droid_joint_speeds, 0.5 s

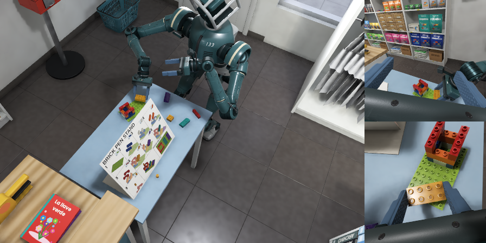R joints 63 45 -67 114 -127 68 34, 516 -107 62, 52 33 -79, 53 -85 0, 62. L joints 62 28 -26 129 -122 74 7, 446 32 363, 63 -75 -20, -77 -56 -31, 110. Torso joints 281. Base. Camera 1188 724 1447, -43 -33 -84, -66 75 5

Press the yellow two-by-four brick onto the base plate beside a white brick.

[0.05, -0.34, -0.03, -0.22, -0.42, 0.42, 0.68, 0.51, 0.00, 0.00, 0.00, 0.00, 0.00, 0.00, 0.00, 0.00, 0.000, 0.000, 0.000, 0.000]
